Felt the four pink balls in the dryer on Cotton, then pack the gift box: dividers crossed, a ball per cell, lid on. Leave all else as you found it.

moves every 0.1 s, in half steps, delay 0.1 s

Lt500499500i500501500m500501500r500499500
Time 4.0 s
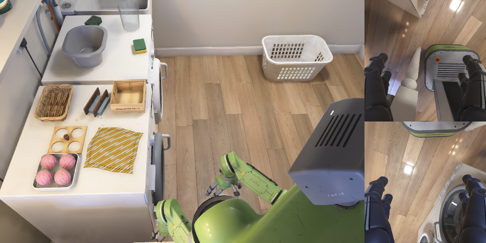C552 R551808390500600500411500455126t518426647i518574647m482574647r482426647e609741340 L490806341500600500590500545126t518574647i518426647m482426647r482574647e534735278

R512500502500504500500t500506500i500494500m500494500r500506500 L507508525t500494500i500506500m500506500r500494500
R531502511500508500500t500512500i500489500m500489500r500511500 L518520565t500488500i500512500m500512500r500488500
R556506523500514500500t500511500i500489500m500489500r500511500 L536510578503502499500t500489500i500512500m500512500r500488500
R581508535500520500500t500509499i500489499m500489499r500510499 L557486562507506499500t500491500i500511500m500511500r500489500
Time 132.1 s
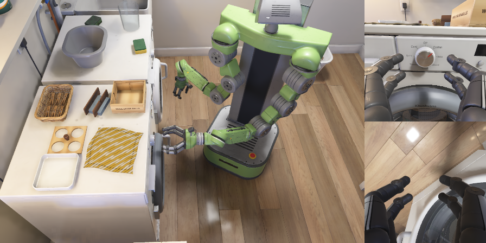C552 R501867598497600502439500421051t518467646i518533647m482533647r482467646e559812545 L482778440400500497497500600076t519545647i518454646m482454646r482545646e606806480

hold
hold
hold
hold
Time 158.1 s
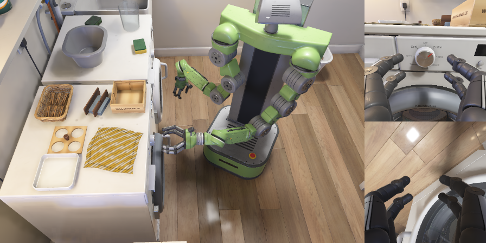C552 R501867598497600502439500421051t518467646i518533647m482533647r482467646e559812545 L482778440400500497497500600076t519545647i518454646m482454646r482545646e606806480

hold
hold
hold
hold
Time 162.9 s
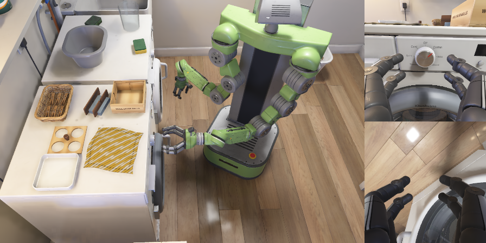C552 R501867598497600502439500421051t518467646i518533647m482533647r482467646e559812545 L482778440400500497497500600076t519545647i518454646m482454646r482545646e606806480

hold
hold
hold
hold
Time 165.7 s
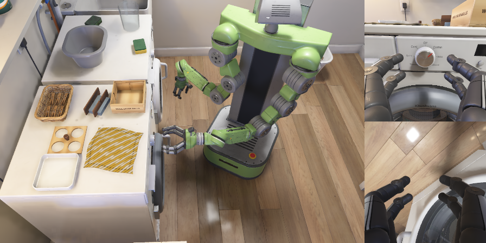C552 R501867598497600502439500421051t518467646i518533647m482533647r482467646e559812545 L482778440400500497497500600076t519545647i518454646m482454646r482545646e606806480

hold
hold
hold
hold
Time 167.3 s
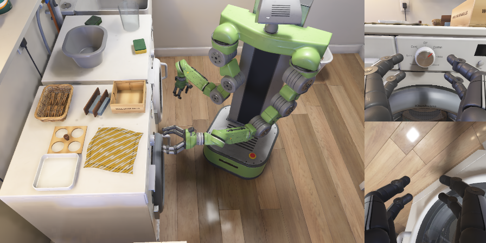C552 R501867598497600502439500421051t518467646i518533647m482533647r482467646e559812545 L482778440400500497497500600076t519545647i518454646m482454646r482545646e606806480

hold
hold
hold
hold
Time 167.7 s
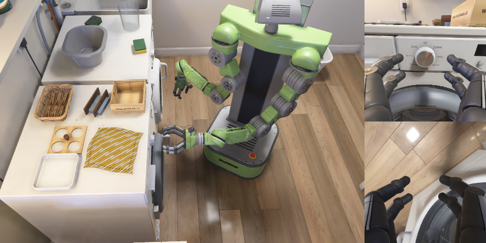C552 R501867598497600502439500421051t518467646i518533647m482533647r482467646e559812545 L482778440400500497497500600076t519545647i518454646m482454646r482545646e606806480

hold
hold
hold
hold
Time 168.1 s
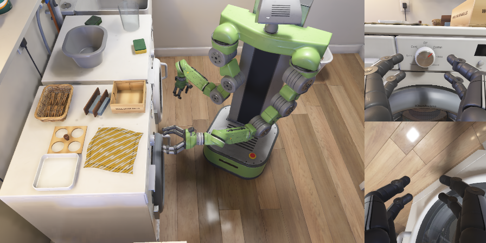C552 R501867598497600502439500421051t518467646i518533647m482533647r482467646e559812545 L482778440400500497497500600076t519545647i518454646m482454646r482545646e606806480

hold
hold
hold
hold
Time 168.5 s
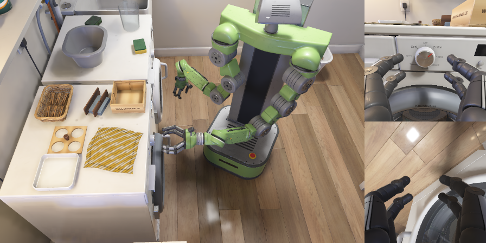C552 R501867598497600502439500421051t518467646i518533647m482533647r482467646e559812545 L482778440400500497497500600076t519545647i518454646m482454646r482545646e606806480

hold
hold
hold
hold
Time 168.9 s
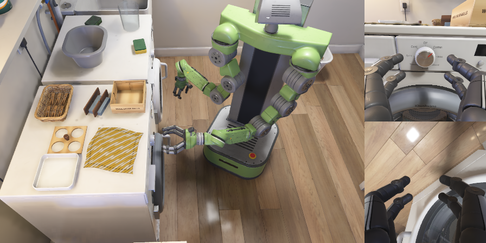C552 R501867598497600502439500421051t518467646i518533647m482533647r482467646e559812545 L482778440400500497497500600076t519545647i518454646m482454646r482545646e606806480

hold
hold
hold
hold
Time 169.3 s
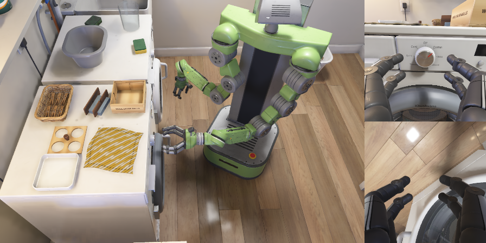C552 R501867598497600502439500421051t518467646i518533647m482533647r482467646e559812545 L482778440400500497497500600076t519545647i518454646m482454646r482545646e606806480

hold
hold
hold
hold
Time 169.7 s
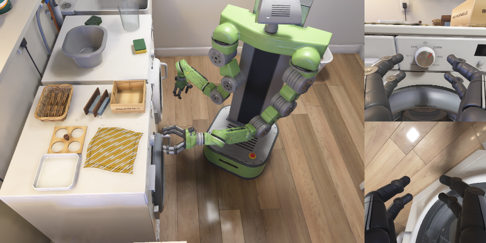C552 R501867598497600502439500421051t518467646i518533647m482533647r482467646e559812545 L482778440400500497497500600076t519545647i518454646m482454646r482545646e606806480

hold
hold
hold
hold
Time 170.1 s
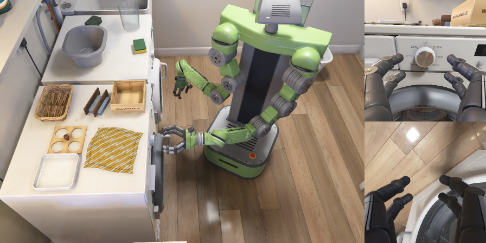C552 R501867598497600502439500421051t518467646i518533647m482533647r482467646e559812545 L482778440400500497497500600076t519545647i518454646m482454646r482545646e606806480

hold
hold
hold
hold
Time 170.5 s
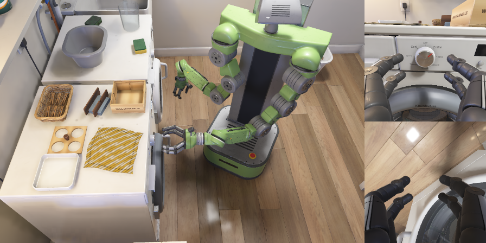C552 R501867598497600502439500421051t518467646i518533647m482533647r482467646e559812545 L482778440400500497497500600076t519545647i518454646m482454646r482545646e606806480

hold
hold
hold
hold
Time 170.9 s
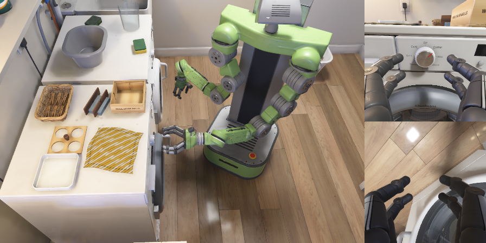C552 R501867598497600502439500421051t518467646i518533647m482533647r482467646e559812545 L482778440400500497497500600076t519545647i518454646m482454646r482545646e606806480

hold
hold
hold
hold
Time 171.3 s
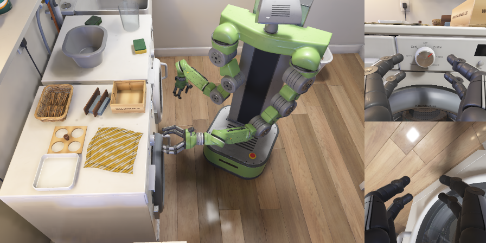C552 R501867598497600502439500421051t518467646i518533647m482533647r482467646e559812545 L482778440400500497497500600076t519545647i518454646m482454646r482545646e606806480

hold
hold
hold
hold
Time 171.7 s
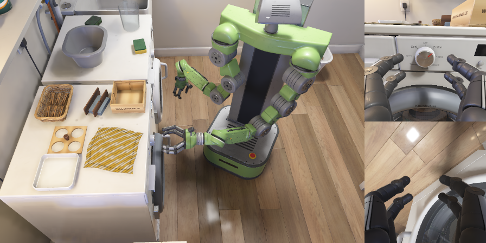C552 R501867598497600502439500421051t518467646i518533647m482533647r482467646e559812545 L482778440400500497497500600076t519545647i518454646m482454646r482545646e606806480

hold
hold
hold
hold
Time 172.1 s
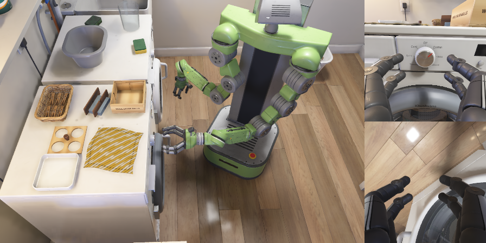C552 R501867598497600502439500421051t518467646i518533647m482533647r482467646e559812545 L482778440400500497497500600076t519545647i518454646m482454646r482545646e606806480

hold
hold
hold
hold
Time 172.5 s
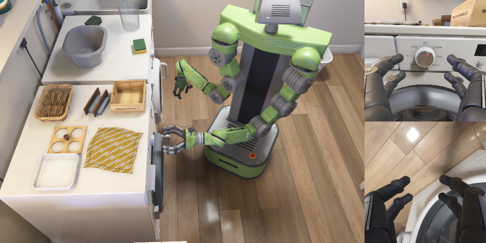C552 R501867598497600502439500421051t518467646i518533647m482533647r482467646e559812545 L482778440400500497497500600076t519545647i518454646m482454646r482545646e606806480

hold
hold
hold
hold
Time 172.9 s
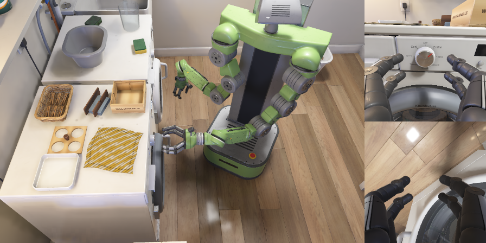C552 R501867598497600502439500421051t518467646i518533647m482533647r482467646e559812545 L482778440400500497497500600076t519545647i518454646m482454646r482545646e606806480

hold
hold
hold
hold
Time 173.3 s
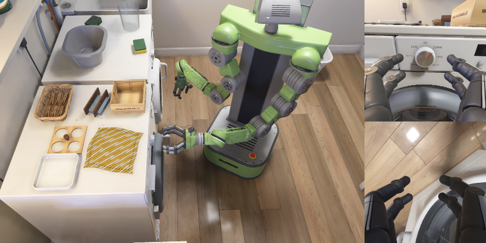C552 R501867598497600502439500421051t518467646i518533647m482533647r482467646e559812545 L482778440400500497497500600076t519545647i518454646m482454646r482545646e606806480

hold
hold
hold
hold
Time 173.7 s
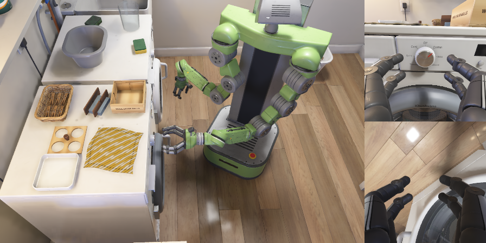C552 R501867598497600502439500421051t518467646i518533647m482533647r482467646e559812545 L482778440400500497497500600076t519545647i518454646m482454646r482545646e606806480

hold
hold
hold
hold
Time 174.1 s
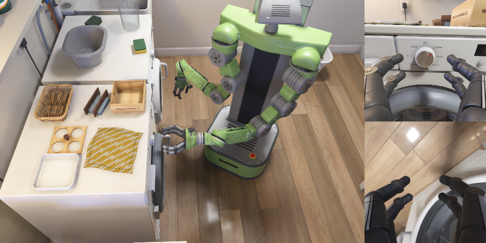C552 R501867598497600502439500421051t518467646i518533647m482533647r482467646e559812545 L482778440400500497497500600076t519545647i518454646m482454646r482545646e606806480

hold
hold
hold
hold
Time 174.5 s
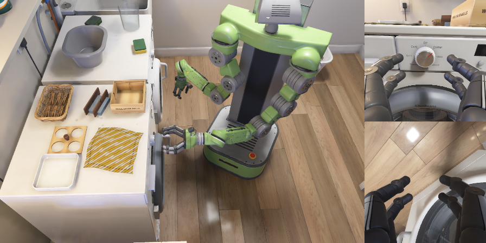C552 R501867598497600502439500421051t518467646i518533647m482533647r482467646e559812545 L482778440400500497497500600076t519545647i518454646m482454646r482545646e606806480

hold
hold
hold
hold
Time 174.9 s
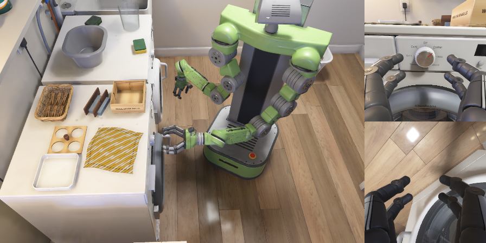C552 R501867598497600502439500421051t518467646i518533647m482533647r482467646e559812545 L482778440400500497497500600076t519545647i518454646m482454646r482545646e606806480

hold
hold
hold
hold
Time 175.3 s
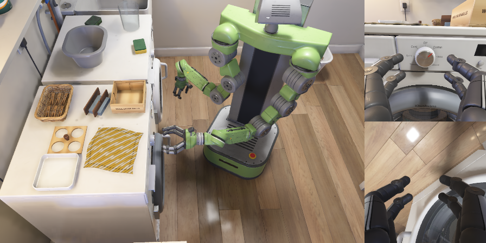C552 R501867598497600502439500421051t518467646i518533647m482533647r482467646e559812545 L482778440400500497497500600076t519545647i518454646m482454646r482545646e606806480

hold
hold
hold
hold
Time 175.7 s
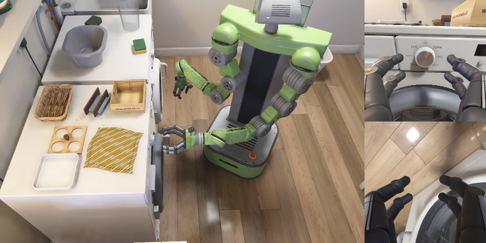C552 R501867598497600502439500421051t518467646i518533647m482533647r482467646e559812545 L482778440400500497497500600076t519545647i518454646m482454646r482545646e606806480

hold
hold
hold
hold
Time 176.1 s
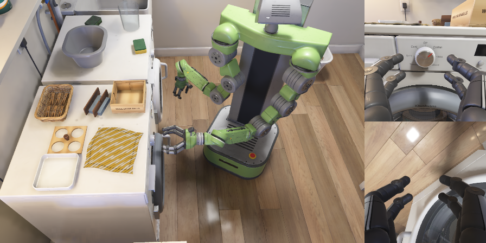C552 R501867598497600502439500421051t518467646i518533647m482533647r482467646e559812545 L482778440400500497497500600076t519545647i518454646m482454646r482545646e606806480

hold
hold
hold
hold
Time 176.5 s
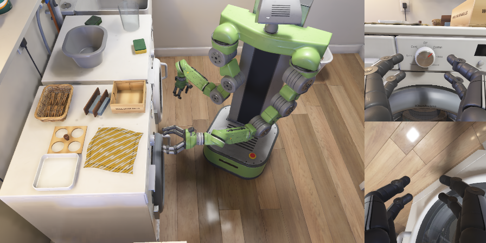C552 R501867598497600502439500421051t518467646i518533647m482533647r482467646e559812545 L482778440400500497497500600076t519545647i518454646m482454646r482545646e606806480

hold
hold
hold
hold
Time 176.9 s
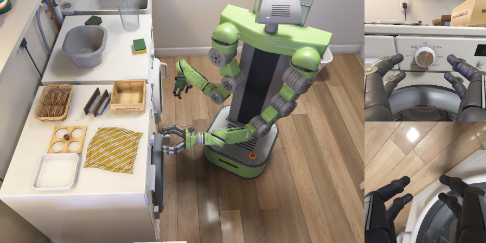C552 R501867598497600502439500421051t518467646i518533647m482533647r482467646e559812545 L482778440400500497497500600076t519545647i518454646m482454646r482545646e606806480

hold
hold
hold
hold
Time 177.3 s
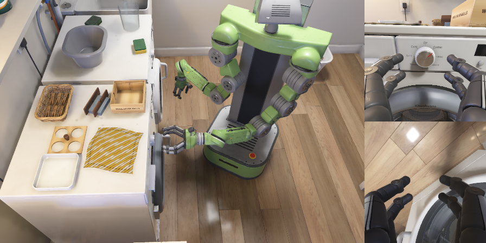C552 R501867598497600502439500421051t518467646i518533647m482533647r482467646e559812545 L482778440400500497497500600076t519545647i518454646m482454646r482545646e606806480

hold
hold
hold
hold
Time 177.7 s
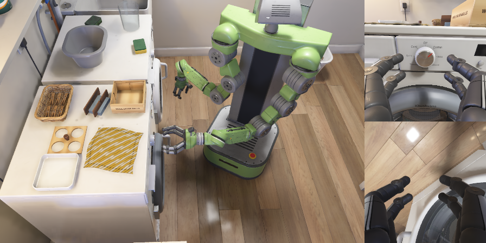C552 R501867598497600502439500421051t518467646i518533647m482533647r482467646e559812545 L482778440400500497497500600076t519545647i518454646m482454646r482545646e606806480

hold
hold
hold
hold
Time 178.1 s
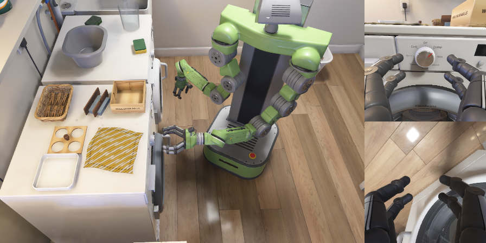C552 R501867598497600502439500421051t518467646i518533647m482533647r482467646e559812545 L482778440400500497497500600076t519545647i518454646m482454646r482545646e606806480

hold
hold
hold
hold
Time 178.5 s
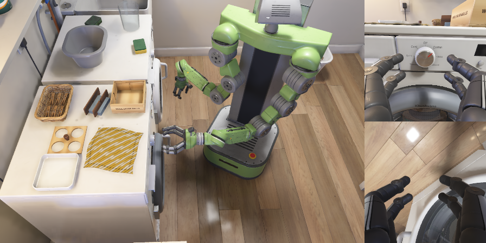C552 R501867598497600502439500421051t518467646i518533647m482533647r482467646e559812545 L482778440400500497497500600076t519545647i518454646m482454646r482545646e606806480

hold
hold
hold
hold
